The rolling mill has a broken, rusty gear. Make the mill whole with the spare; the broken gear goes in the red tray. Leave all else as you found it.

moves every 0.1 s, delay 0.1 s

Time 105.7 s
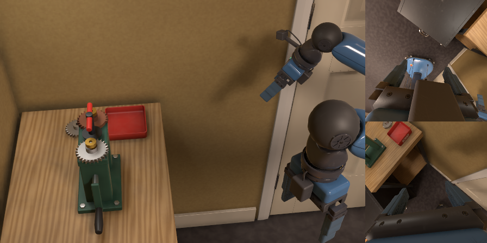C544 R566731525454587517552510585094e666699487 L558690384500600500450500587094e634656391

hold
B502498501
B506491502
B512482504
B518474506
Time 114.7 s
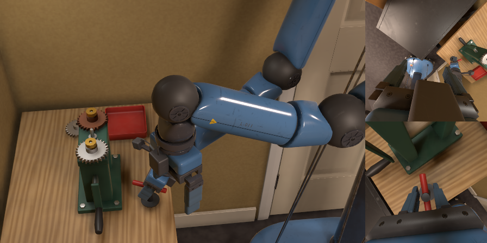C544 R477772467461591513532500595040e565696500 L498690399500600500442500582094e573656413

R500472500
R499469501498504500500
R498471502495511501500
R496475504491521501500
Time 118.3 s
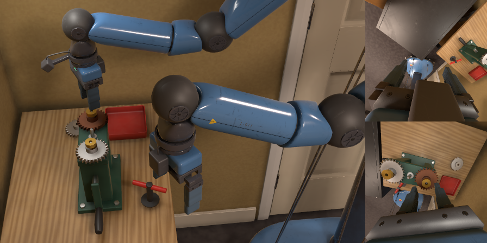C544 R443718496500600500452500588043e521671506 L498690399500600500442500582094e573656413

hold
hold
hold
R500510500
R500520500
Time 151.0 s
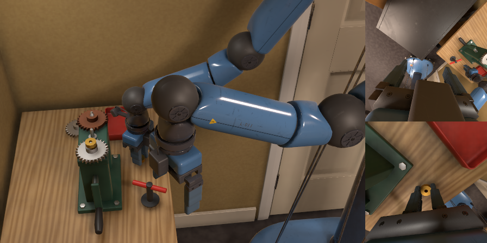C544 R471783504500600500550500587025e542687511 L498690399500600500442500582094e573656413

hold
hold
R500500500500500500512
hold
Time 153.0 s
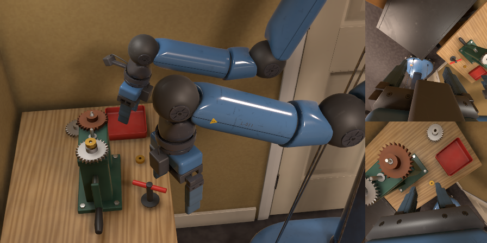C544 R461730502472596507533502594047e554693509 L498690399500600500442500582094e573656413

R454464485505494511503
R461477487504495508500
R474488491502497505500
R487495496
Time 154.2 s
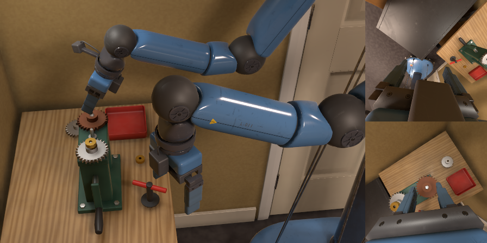C544 R442722496460591510525500597050e542687506 L498690399500600500442500582094e573656413

R495522502
R497519501
R499514501500500500460
R499508501500500500460
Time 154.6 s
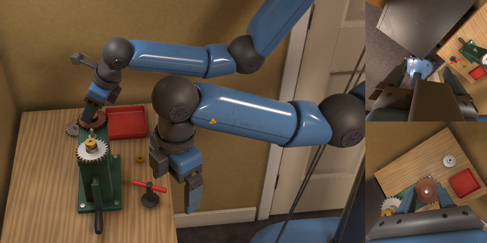C544 R441730497460591510525500597050e542687506 L498690399500600500442500582094e573656413

R500503500500500500460
hold
R500500500500500500464
hold
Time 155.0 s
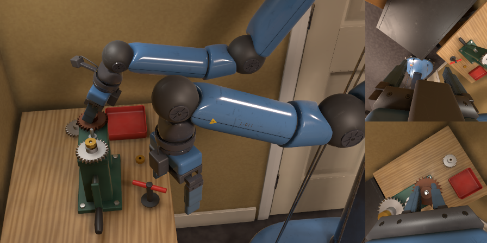C544 R441731497460591510525500597028e542687506 L498690399500600500442500582094e573656413

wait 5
R500493500
R500485500
R500476500
R501470501
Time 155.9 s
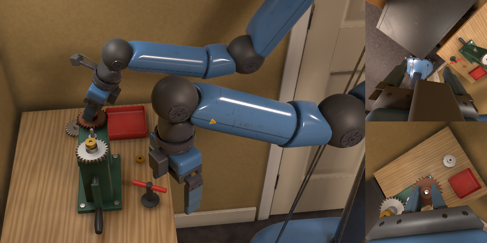C544 R440726497460591510525500597028e541687506 L498690400500600500442500582094e573656413

R502465505500501501500
R504464509500503501500
R504473511500503500500
R504486514500503500500
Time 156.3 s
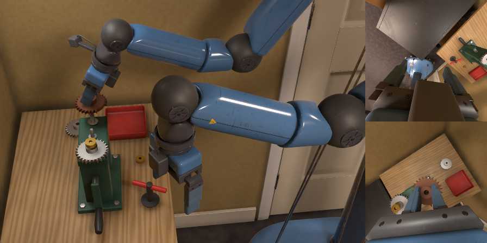C544 R441713499460591511528501596028e540686506 L498690399500600500442500582094e573656413

R507499522500505500500
R511509532500507500500
R514517541500508500500
R515522547501509500500
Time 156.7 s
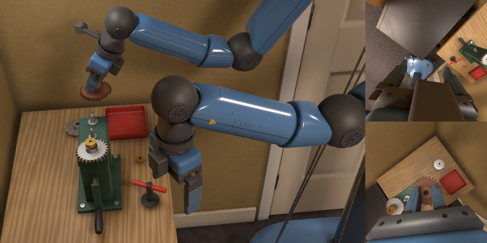C544 R445715511461591514536500593028e544689511 L498690399500600500442500582094e573656413

R517525550501510500500
R517526549500510500500
R515525545500509500500
R513522540500508500500
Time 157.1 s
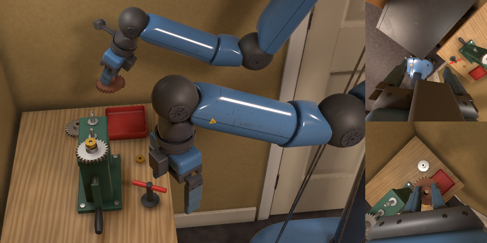C544 R452727532464591520549500587028e552692517 L498690400500600500442500582094e573656413

R510516529500506500500
R507509518500504500500
R504503509
R502499502
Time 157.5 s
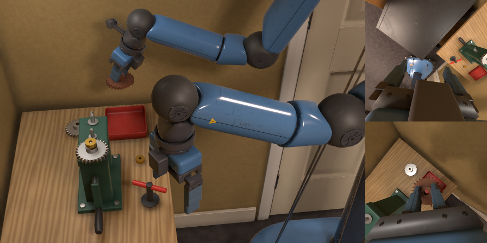C544 R456734544466591523556500583028e554693519 L498690400500600500442500582094e573656413

hold
R501498499
hold
hold
hold
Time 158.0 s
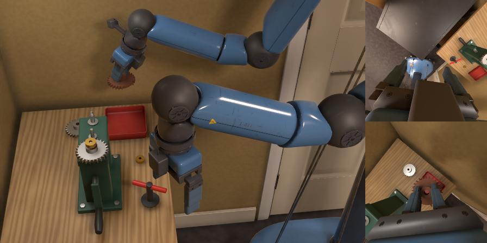C544 R456734544466591523556500583028e554693519 L498690400500600500442500582094e573656413

R501497500
hold
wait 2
R501500500 L501501500
R501504500e500506500 L501506500e500506500
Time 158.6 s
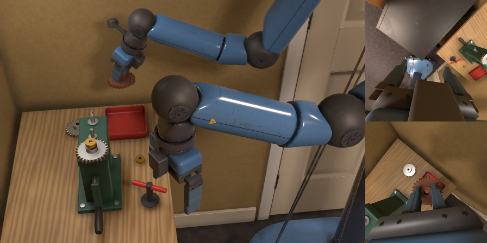C544 R456734544466591523556500583028e554693519 L498690400500600500442500582094e573656413

R501511499e500514500 L501513500e500513500
R500517499e500519499 L501519500e500519500
R500522500e501521500 L500523500e500521500
R500523500e501521500 L500524500e501522500
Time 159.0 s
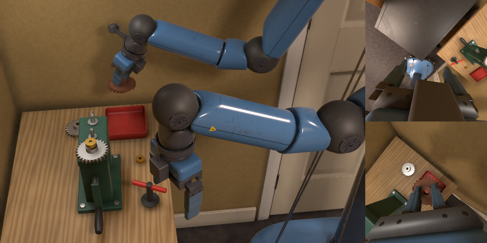C544 R456742544466591523556500583028e554701519 L498699400500600500442500582094e573664413

R501520500e501521500 L501521500e500521500
R501519500e500521500 L501520500e500521500
R501519500e500521500 L501520500e500521500
R501518500e500521500 L501520500e500520500
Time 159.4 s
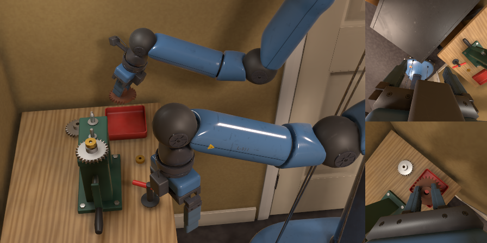C544 R456751544466591523556500583028e555710519 L498707400500600500442500582094e574673413

R501517499e500520500 L501519499e500520500
R500518499e500520500 L501519499e500520500
R500518500e500520500 L501519500e500520500
R501518500e500520500 L501520500e500520500
